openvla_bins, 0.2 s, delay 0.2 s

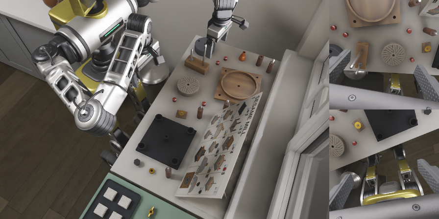R -65 -129 909, 4 53 85, -59 69 -41, 110. L 211 -257 1045, 4 53 85, -59 69 -41, 110. Base. Camera 1033, -3 -53 -85

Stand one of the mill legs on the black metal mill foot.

129 128 128 128 128 128 255 128 128 128 128 128 128 255 129 128 126
